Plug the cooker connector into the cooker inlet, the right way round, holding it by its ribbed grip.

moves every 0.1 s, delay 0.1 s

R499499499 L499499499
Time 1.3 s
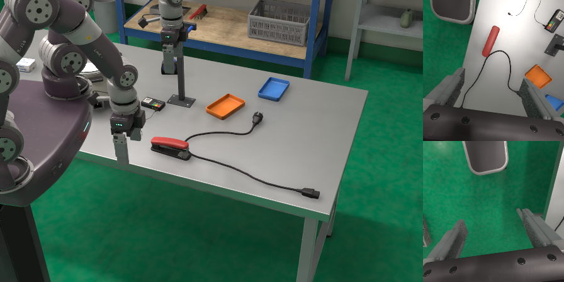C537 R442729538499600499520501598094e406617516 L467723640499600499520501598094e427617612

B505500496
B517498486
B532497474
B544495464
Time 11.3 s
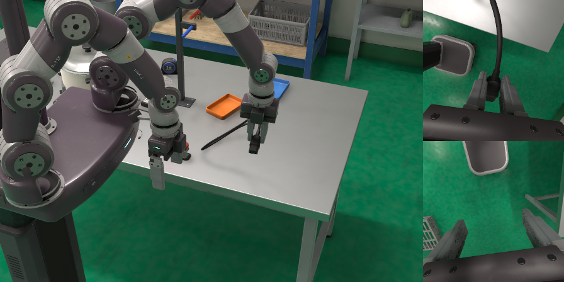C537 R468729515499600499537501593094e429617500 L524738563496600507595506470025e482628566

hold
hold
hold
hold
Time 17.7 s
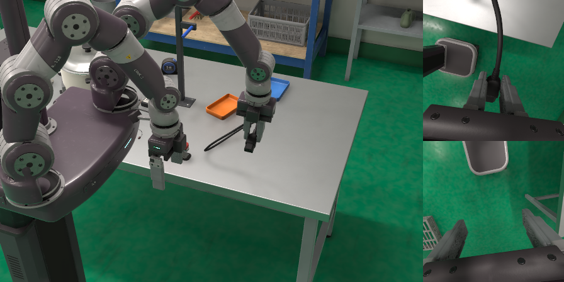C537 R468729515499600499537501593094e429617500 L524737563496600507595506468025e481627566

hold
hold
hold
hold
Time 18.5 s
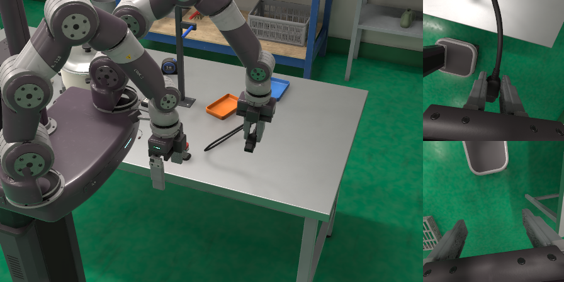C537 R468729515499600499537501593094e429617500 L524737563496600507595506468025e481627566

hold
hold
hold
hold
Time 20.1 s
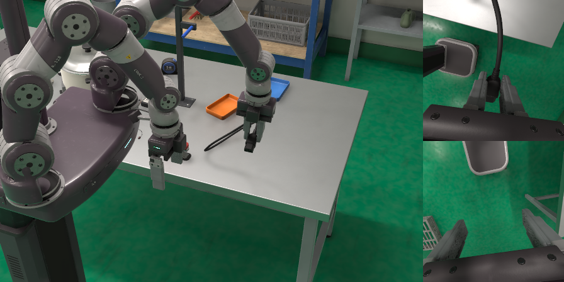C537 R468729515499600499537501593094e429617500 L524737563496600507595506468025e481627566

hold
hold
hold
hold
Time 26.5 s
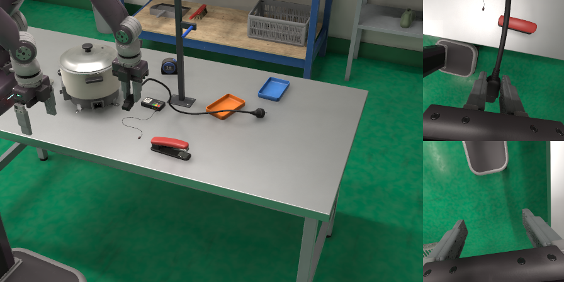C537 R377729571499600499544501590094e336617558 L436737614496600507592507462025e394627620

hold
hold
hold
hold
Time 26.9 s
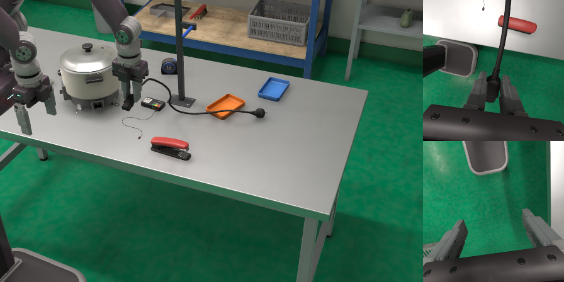C537 R377729571499600499544501590094e336617558 L436737614496600507592507462025e394627620

hold
hold
hold
hold
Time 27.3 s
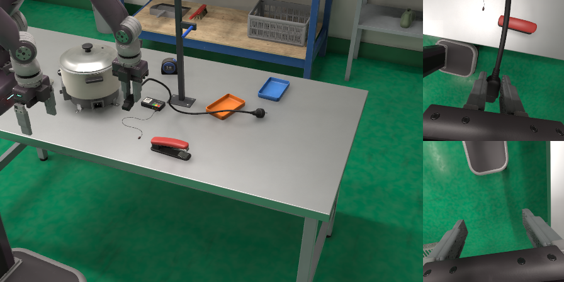C537 R377729571499600499544501590094e336617558 L436737614496600507592507462025e394627620

hold
hold
L494499501501503500500
L490500502503508501500
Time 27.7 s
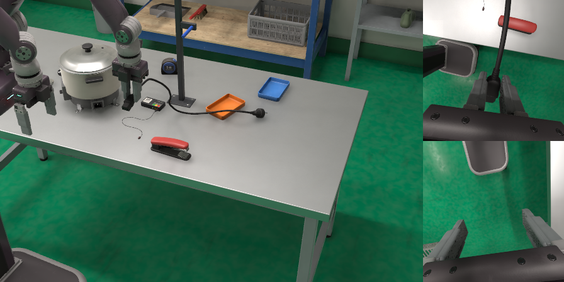C537 R377729571499600499544501590094e336617558 L435737615496600508591507459025e394627620

L484500504504512502500
L480500505505515502500
L478501506506517502500
L477501506506518503500
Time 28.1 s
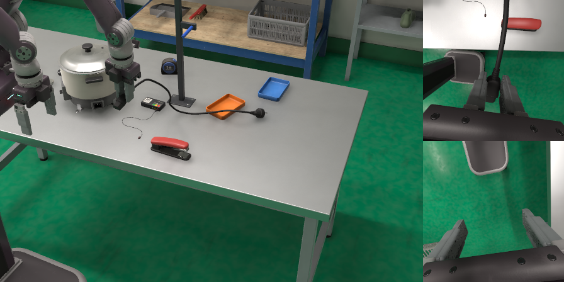C537 R377729571499600499544501590094e336617558 L428738617496599515581512443025e390625619

L477501506506519503500
L477500506506519503500
L477500506506518502500
L477501507506518502500
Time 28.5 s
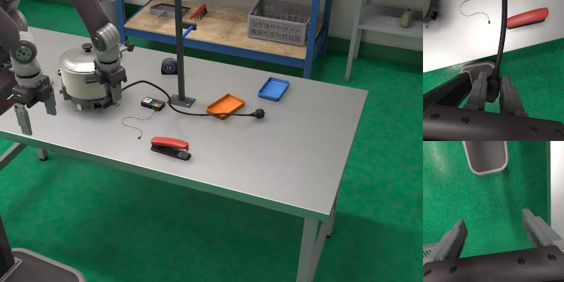C537 R377729571499600499544501590094e336617558 L419739619497597524562521424025e386623617

L477502507506519503500
L478502508506519503500
L479504509505518503500
L480505510504518504500
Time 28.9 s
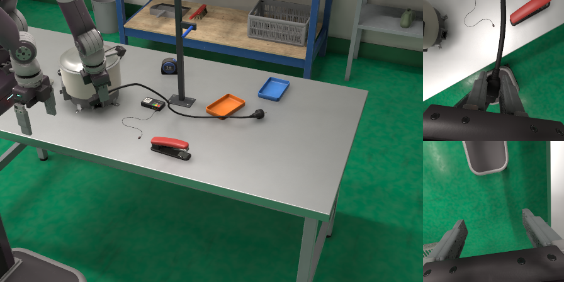C537 R377729571499600499544501590094e336617558 L410740623501595532538529412025e382623616

L480508512503518505500
L481509514503519505500
L482511516503519505500
L483513517502519505500
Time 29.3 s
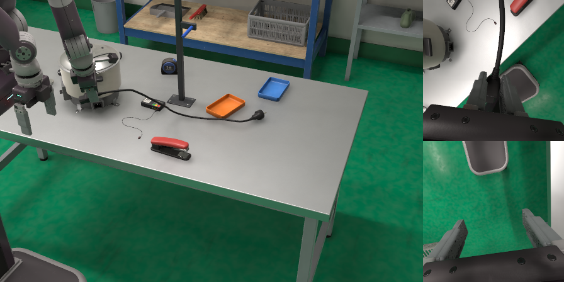C537 R377729571499600499544501590094e336617558 L402744629503593536510535407025e382624616

L484515518501518506500
L485516519500518506500
L486519522500518507500
L487520523500518507500
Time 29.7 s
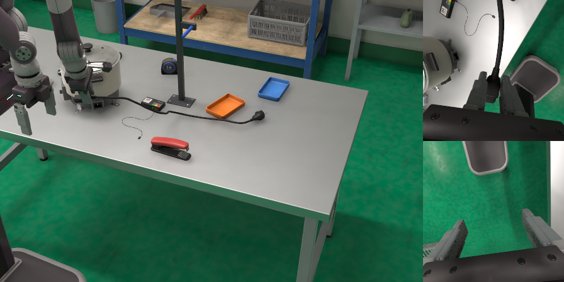C537 R377729571499600499544501590094e336617558 L396752637503594535482535408025e384629620

L487522526500518508500
L488523526499517508500
L490525528498517509500
L490526530498517510500
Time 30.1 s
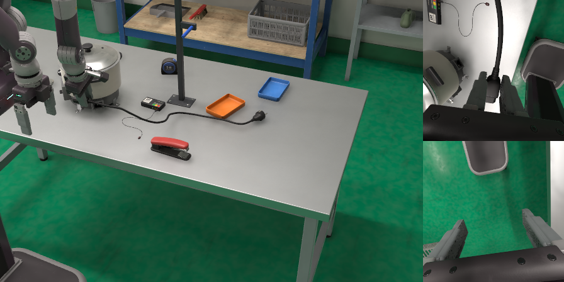C537 R377729571499600500544501590094e336617558 L391762648499595532455528415025e388638629

L490528531498516510500
L491528532498516510500
L492528532498516510500
L492528532498516510500
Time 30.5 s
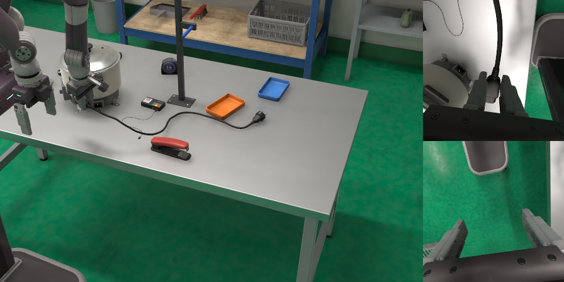C537 R377729571499600500544501590094e336617558 L388775661491596528433515428025e395650645

L492526530498515510500
L493524528499514509500
L494518522499511507500
L496512515500508505500
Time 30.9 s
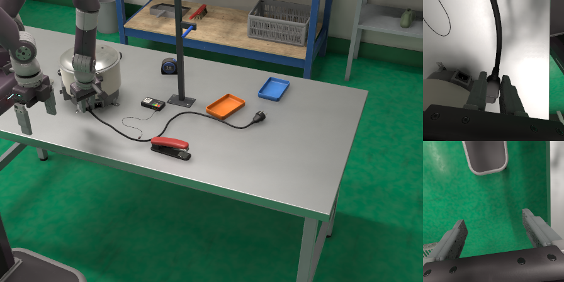C537 R377729571499600499544501590094e336617558 L385785672484595527419503442025e399661658

L498505507
hold
L499499500
hold
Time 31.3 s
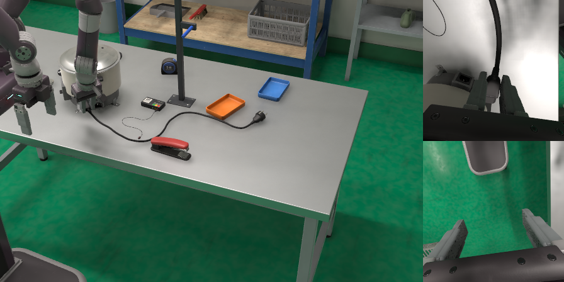C537 R377729571499600499544501590094e336617558 L384787674483595528417502445025e400663660

hold
hold
hold
hold
hold
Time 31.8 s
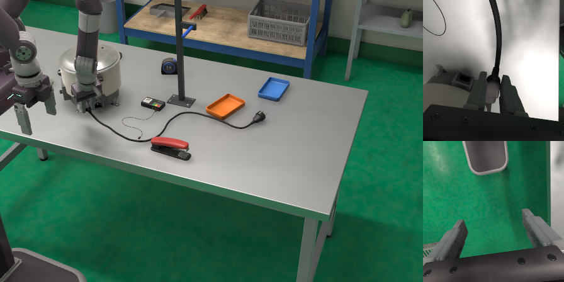C537 R377729571499600499544501590094e336617558 L384787674483595528417502445025e400663660

L502502501498503500500
L505505503497506499500
L508509506496509499500
L510512508496511498500
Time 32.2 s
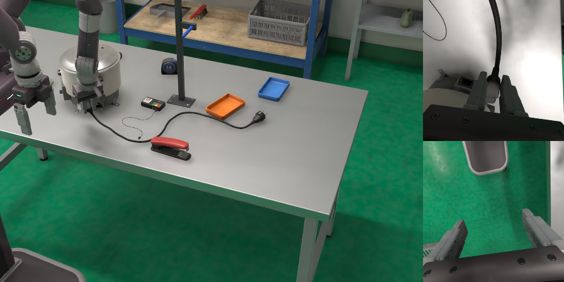C537 R377729571499600499544501590094e336617558 L387789675486596525413500451025e400665663

L511513508495512498500
L511513508495512498500
L509512507496511498500
L508511505497509498500
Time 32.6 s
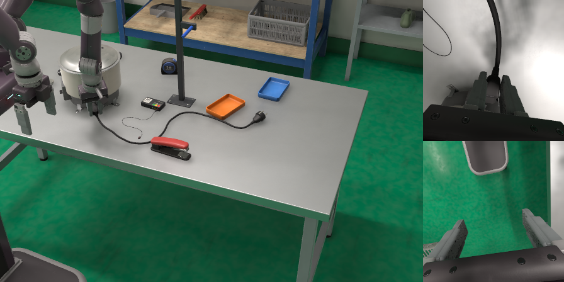C537 R377729571499600499544501590094e336617558 L391796679492598520406499466025e398670668

L506509504497507499500
L504507502498505499500
L502503501499503499500
hold
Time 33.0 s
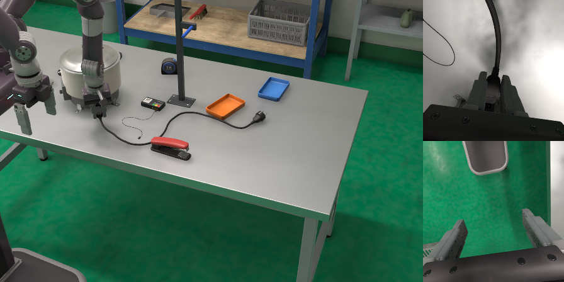C537 R377729571499600499544501590094e336617558 L394799680495598518403500474025e397673670

hold
hold
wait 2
L499499504
L498499508
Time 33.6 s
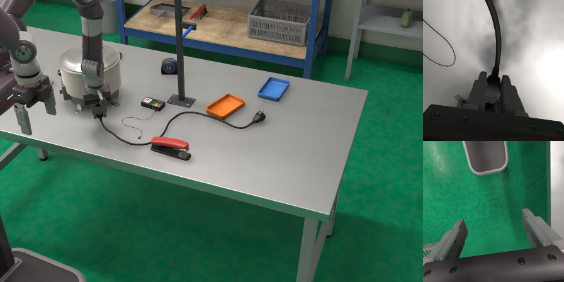C537 R377729571499600499544501590094e336617558 L393799680495598518403500474025e397673670

L498499509
L498499509
L498500507
L497501505
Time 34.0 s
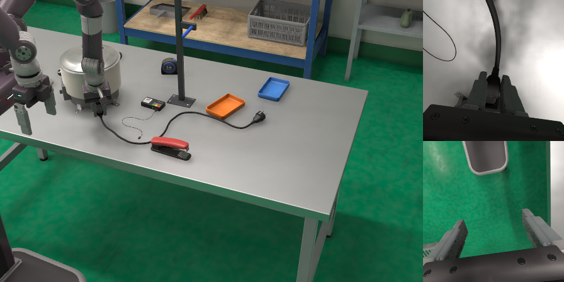C537 R377729571499600499544501590094e336617558 L393799684495598517403500474025e396673674

L498501503
L498501503
L498500504
L498500505
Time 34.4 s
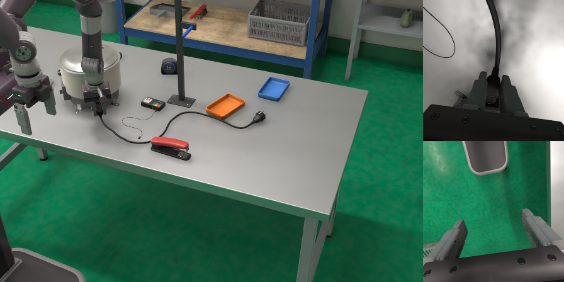C537 R377729571499600499544501590094e336617558 L392800686495598518403500474025e395674675

L498500503
L499500503
hold
hold
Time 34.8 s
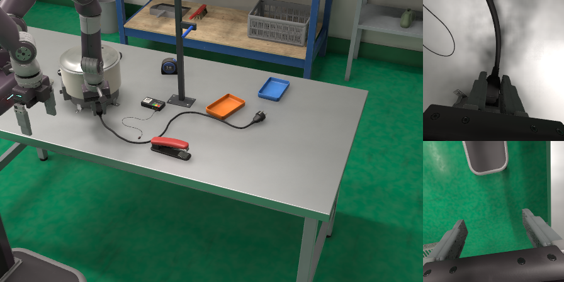C537 R377729571499600499544501590094e336617558 L392800686495598517403500474025e395674675

L498500504502500501500
L498500506504500502500
L497499507505500502500
L497499509506500502500
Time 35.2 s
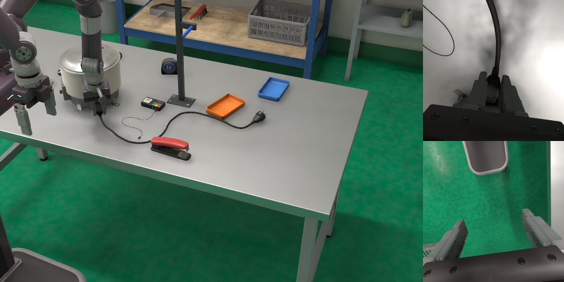C537 R377729570499600500544501590094e336617558 L392800686494598520403499474025e396674675

L497499509506500502500
L497499509506499502500
L497499509506499502500
L497499510507500501500
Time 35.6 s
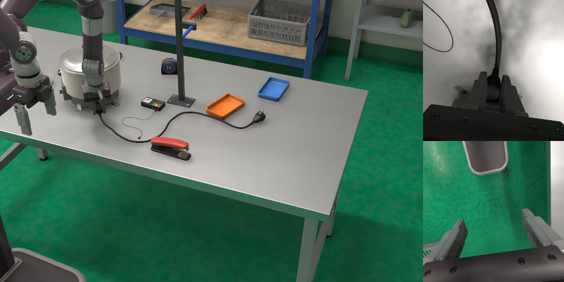C537 R377729571499600499544501590094e336617558 L392800688492596525403499474025e398675674

L497499511507500501500
L497499512508499502500
L497499513508499502500
L496499514508499501500
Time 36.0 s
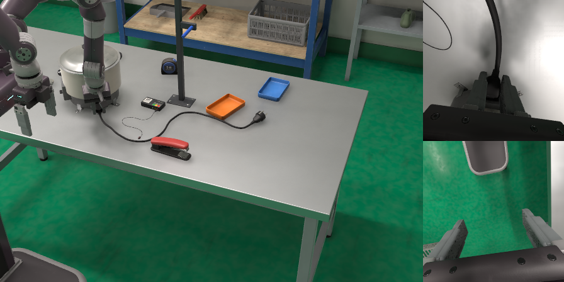C537 R377729570499600500544501590094e336617558 L391800689490594532403498475025e399676673

L496499515
L496499516
L496499516
L495499518
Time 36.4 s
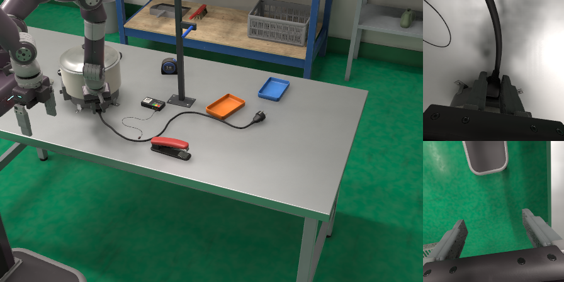C537 R377729570499600500544501590094e336617558 L391800690490594533403499475025e399676673

L495499518505499501500
L495499518
hold
hold
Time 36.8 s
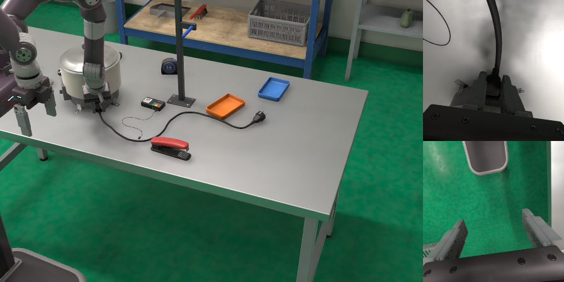C537 R377729570499600500544501590094e336617558 L391800691490593534403499475026e399677674

L497499510
L498499505
L499499502
L500499499
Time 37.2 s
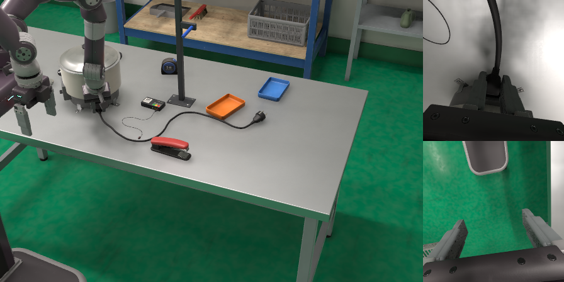C537 R377729571499600499543501590094e336617559 L391800691489593535403499475026e400677672

L500499498
hold
hold
L499499499500500499521
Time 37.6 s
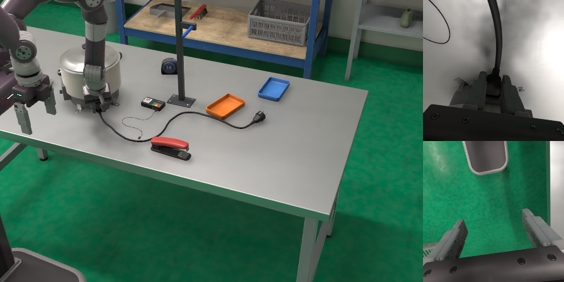C537 R377729571499600499543501590094e336617558 L391800691489592537403499474026e401677671

hold
hold
L500499499500499500500
L500495495
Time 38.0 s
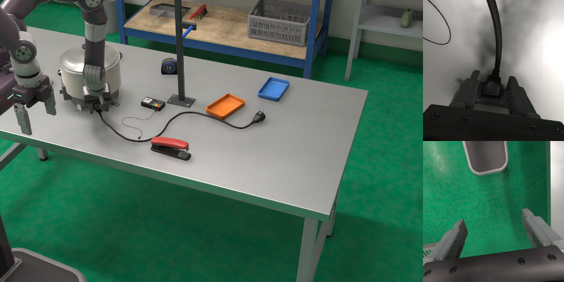C537 R377729571499600499544501590094e336617558 L391800691490592537403499474047e401677671

L502488488
L504480482500500500507
L506473478
L506467475500500500515
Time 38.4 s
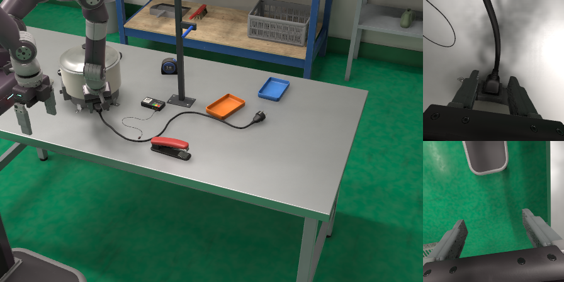C537 R377729571499600499544501590094e336617558 L393794685489592537404499474054e403670664

L507463473
L506466476500500500506
L503474482
L502484489
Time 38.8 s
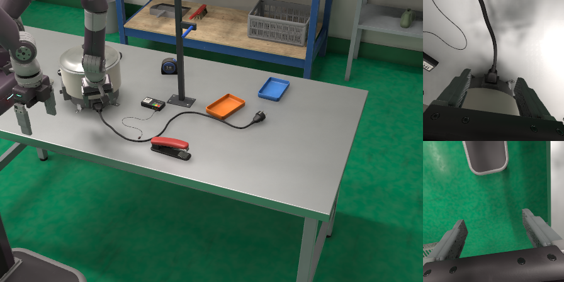C537 R377729571499600499544501590094e336617558 L395780675490592538403500474075e404656653

hold
L499498499
hold
hold
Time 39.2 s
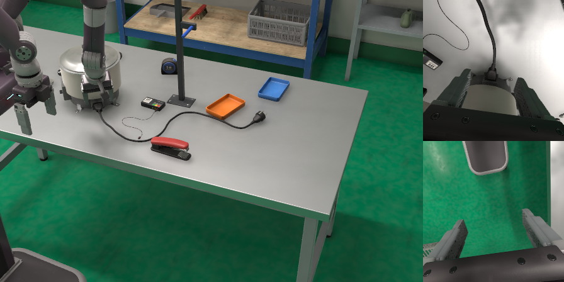C537 R377729571499600499544501590094e336617558 L396777674489592537404499474075e404655652

hold
hold
hold
hold
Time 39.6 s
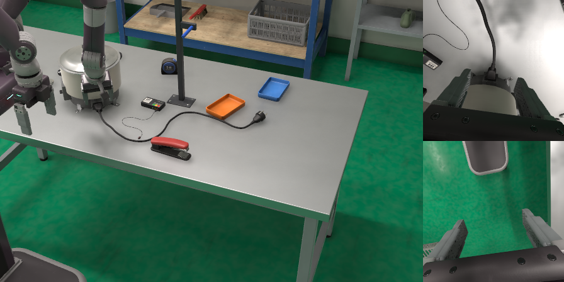C537 R377729571499600499544501590094e336617558 L396777674489592537404499474075e404655652

hold
hold
hold
hold
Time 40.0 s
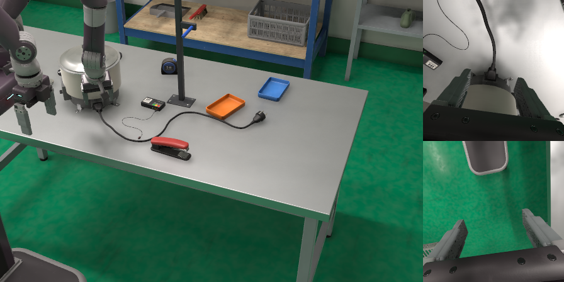C537 R377729571499600499544501590094e336617558 L396777674489592537404499474075e404655652

hold
hold
hold
hold
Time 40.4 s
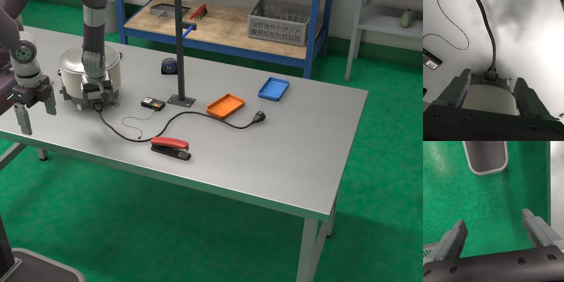C537 R377729571499600499544501590094e336617558 L396777674489592537404499474075e404655652

done
